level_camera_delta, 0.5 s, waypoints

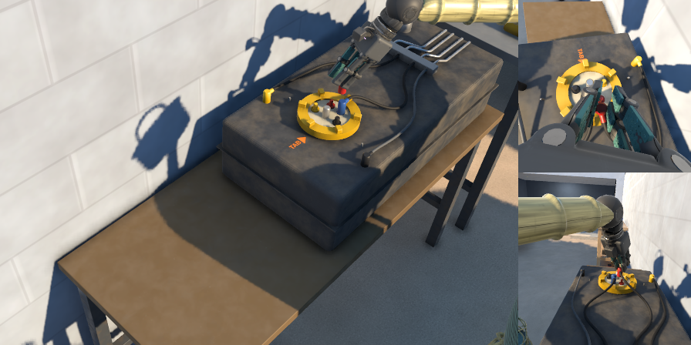R 257 1019 1289, -55 82 -16, -28 0 96, 19. Base. Camera 1349, 4 73 68, 100 -5 0

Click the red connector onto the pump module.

R487507497500500500481 B500500500
